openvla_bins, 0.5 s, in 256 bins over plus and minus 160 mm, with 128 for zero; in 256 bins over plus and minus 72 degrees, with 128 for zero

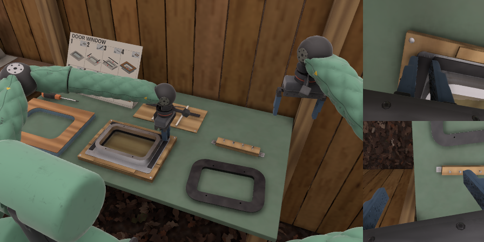R 360 -26 921, -1 77 64, -99 -10 11, 110. L -65 62 1219, 0 77 64, -36 60 -72, 18. Base. Camera 870, 1 -77 -64

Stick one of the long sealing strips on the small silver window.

128 128 128 128 128 128 255 128 130 129 128 129 127 76 128 128 128
